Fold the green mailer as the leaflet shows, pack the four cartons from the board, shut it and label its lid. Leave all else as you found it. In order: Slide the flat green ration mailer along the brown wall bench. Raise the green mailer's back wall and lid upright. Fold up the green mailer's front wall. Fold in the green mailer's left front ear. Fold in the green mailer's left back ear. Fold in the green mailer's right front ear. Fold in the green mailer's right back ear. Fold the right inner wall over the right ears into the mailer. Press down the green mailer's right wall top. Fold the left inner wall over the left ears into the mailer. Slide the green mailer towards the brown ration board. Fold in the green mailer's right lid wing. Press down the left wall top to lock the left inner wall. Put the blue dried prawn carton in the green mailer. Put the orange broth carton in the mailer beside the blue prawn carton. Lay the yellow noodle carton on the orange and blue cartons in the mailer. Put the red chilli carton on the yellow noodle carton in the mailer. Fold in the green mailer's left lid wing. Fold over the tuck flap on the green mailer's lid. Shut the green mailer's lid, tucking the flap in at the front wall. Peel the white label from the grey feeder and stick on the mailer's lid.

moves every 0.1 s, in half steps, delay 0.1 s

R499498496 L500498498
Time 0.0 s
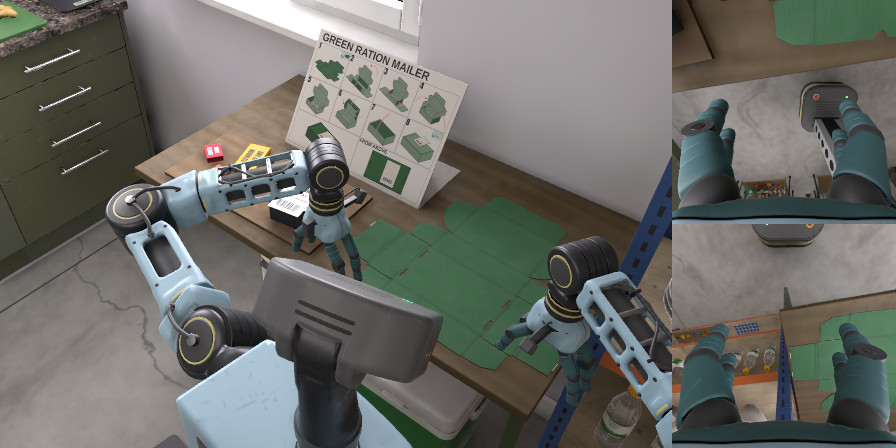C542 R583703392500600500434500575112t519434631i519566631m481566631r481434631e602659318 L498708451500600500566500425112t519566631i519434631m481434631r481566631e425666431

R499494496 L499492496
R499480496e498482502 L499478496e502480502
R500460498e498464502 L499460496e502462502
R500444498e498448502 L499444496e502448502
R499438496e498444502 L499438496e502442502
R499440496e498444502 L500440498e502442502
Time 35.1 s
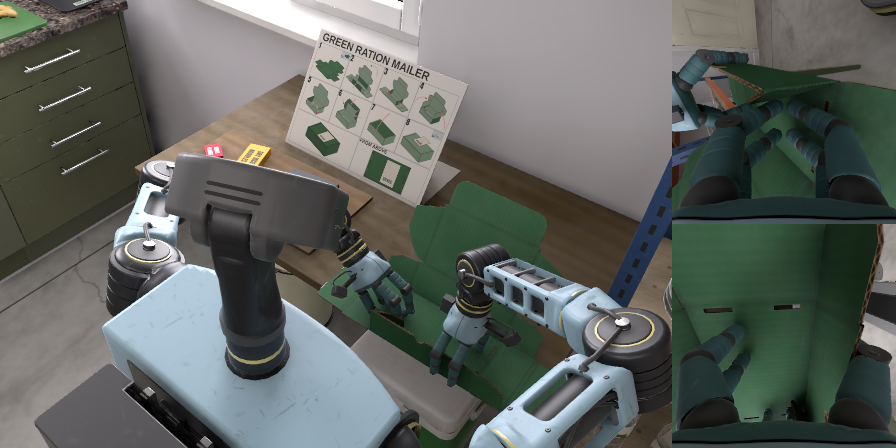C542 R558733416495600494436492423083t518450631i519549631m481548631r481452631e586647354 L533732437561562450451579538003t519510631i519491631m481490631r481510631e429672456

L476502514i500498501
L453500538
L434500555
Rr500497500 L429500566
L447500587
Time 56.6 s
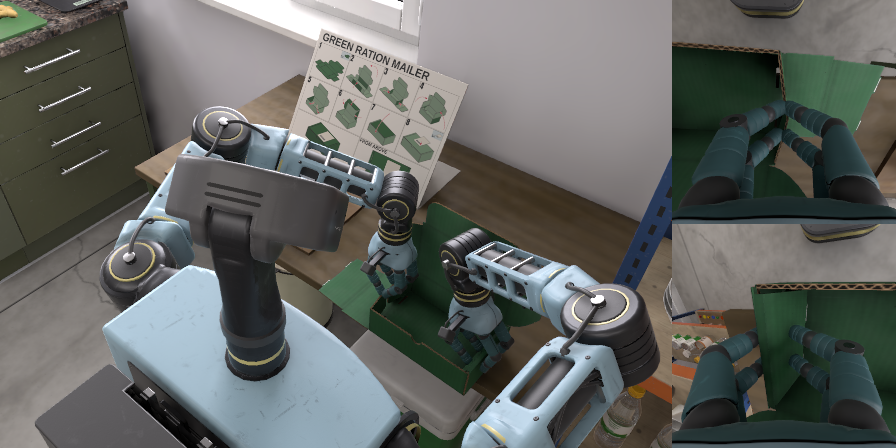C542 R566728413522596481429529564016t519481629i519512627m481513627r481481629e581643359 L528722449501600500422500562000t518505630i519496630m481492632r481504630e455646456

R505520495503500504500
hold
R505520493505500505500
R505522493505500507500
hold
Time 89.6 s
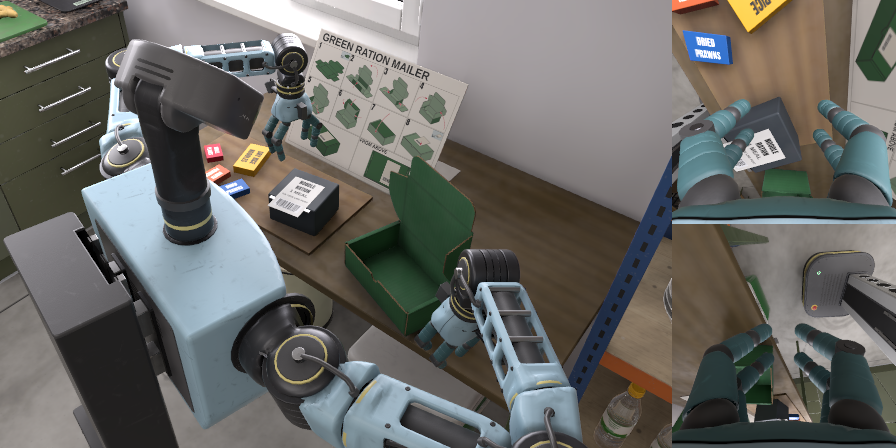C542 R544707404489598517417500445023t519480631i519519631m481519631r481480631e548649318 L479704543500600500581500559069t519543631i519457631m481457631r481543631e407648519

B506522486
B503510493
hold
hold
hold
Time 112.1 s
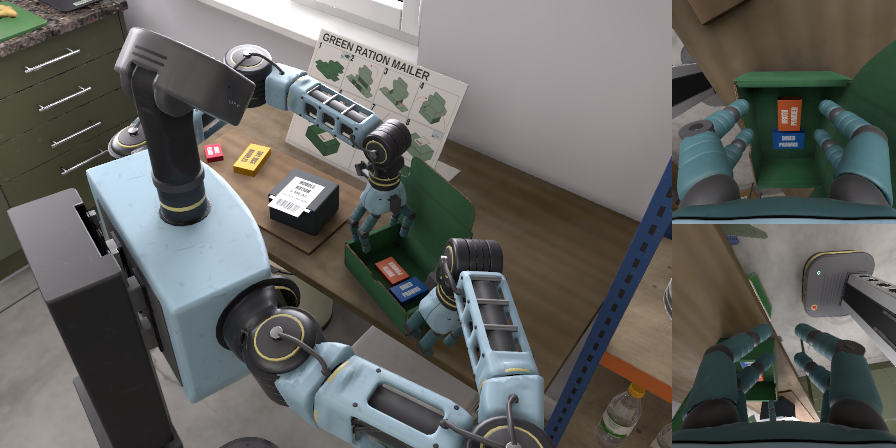C542 R542707407489598518415500448023t519480631i519519631m481519631r481480631e544650321 L522713480501600500587499548072t519544631i519456631m481456631r481544631e453648519

L413490619500518502500
L413486617500518502500
L414470611500522502500
L413456605500526502500
L412440599500530502500
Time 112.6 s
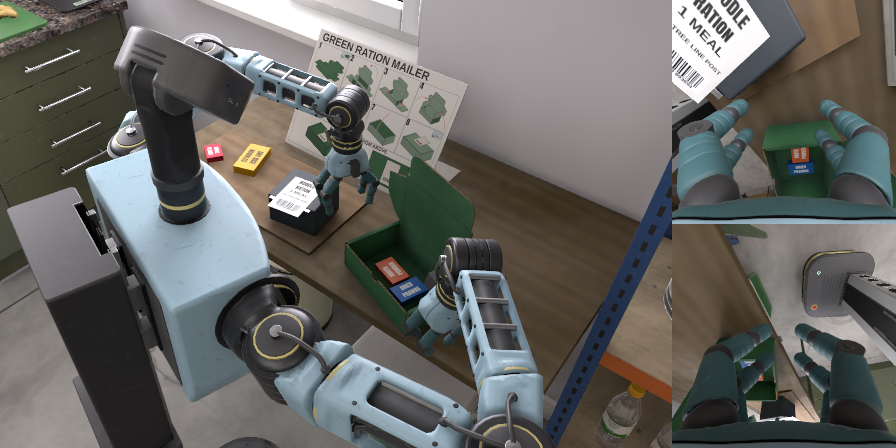C542 R542707408489598518415500448023t519480631i519519631m481519631r481480631e544650321 L504709504501600500593499536073t519544631i519455631m481456631r481544631e428648526

L412432597500532502500
L414426595502534502500
L414426595502534502500
L413434593500534502500
L412448595500534502500
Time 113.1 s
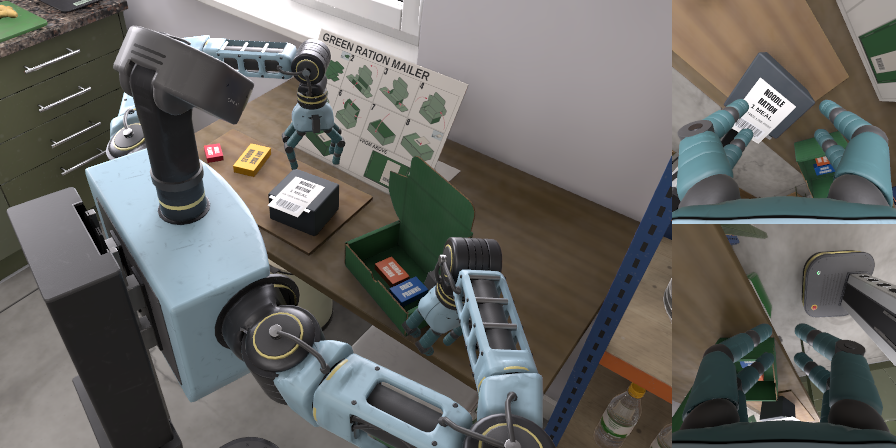C542 R542707408489598518415500448023t519480631i519519631m481519631r481480631e544650321 L487695523501600500599499514073t519544630i519455631m481456631r481545631e409648525

L410476595500534502500
L410504597500536500500
L408530599500536502500
L408544599502536502500
L406554600502536502500
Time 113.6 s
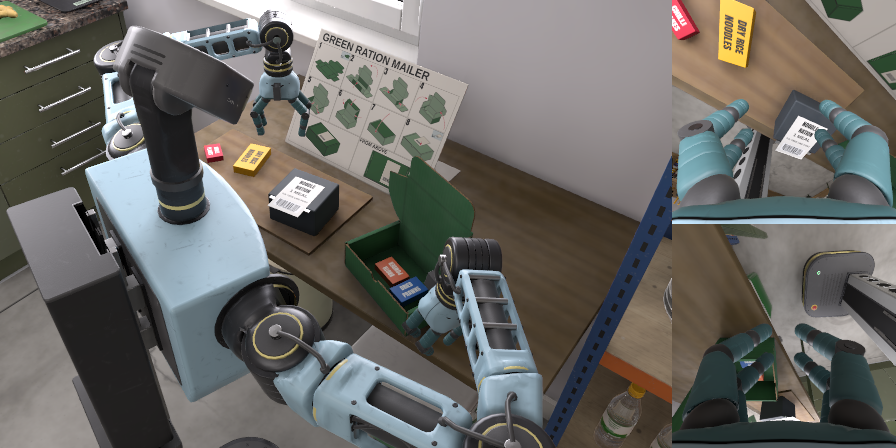C542 R542707408489598518415500448023t519480631i519519631m481519631r481480631e544650321 L469694543501600499599499490073t519544630i519455631m481456631r481545631e395652522

L408558597502536500500
L417568588502532500500
L429582574502526502500
L453604548502518502500
L473616524
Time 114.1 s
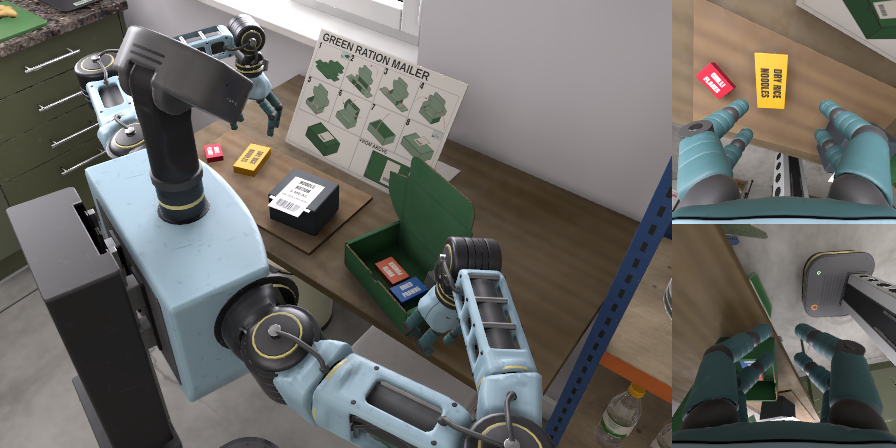C542 R542707408490598518415500448023t519480631i519519631m481519631r481480631e544650321 L453707560501600499595499468073t519544630i519455631m481456631r481545631e388655518

L487592508
hold
hold
hold
hold
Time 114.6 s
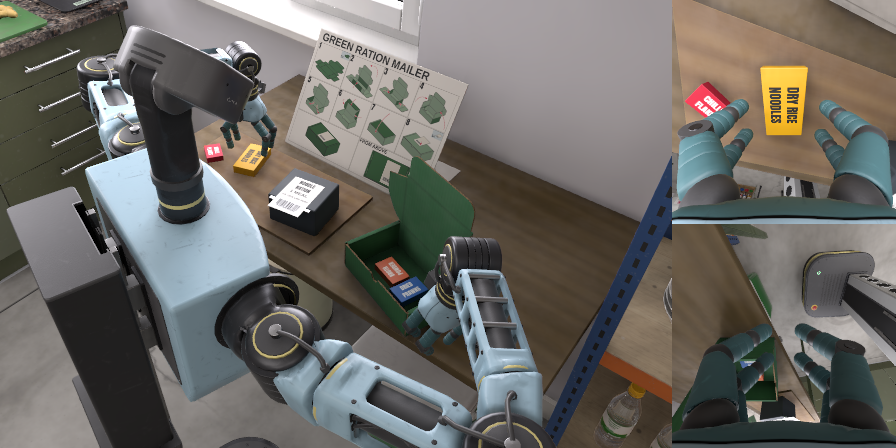C542 R542707408490598518415500448023t519480631i519519631m481519631r481480631e544650321 L450721563500600500594500465073t519544630i519455631m481456631r481545631e388656518

hold
hold
L500500498
hold
L501498496
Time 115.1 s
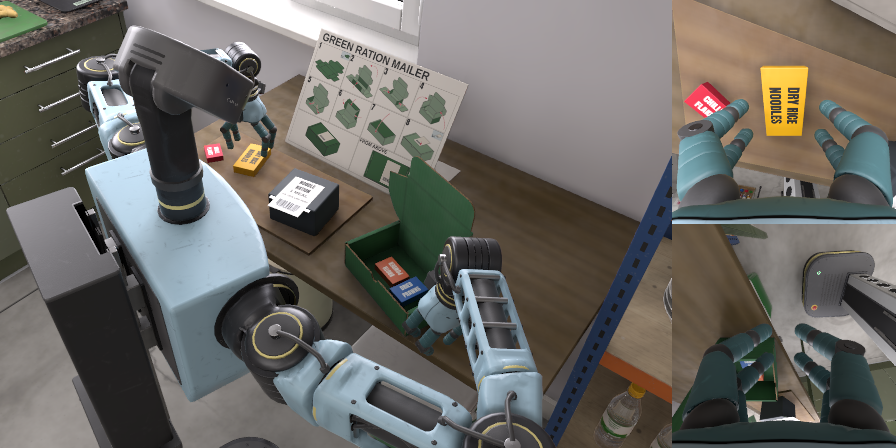C542 R542707408490598518415500448023t519480631i519519631m481519631r481480631e544650321 L450721563500600500594500465073t519544630i519455631m481456631r481545631e388656518

hold
hold
L500498498
hold
hold
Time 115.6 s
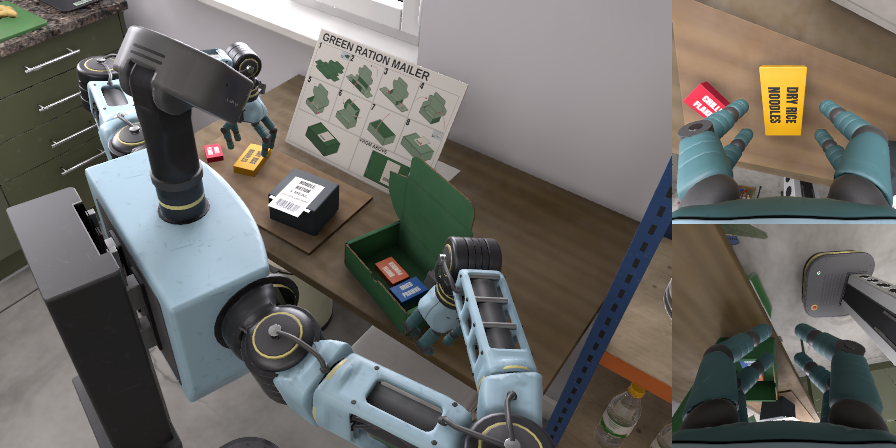C542 R542707408490598518415500448023t519480631i519519631m481519631r481480631e544650321 L451721562500600500594500465073t519544630i519455631m481456631r481545631e389656519

L498522500
L498546502
L498558502
L498556500
L500536498
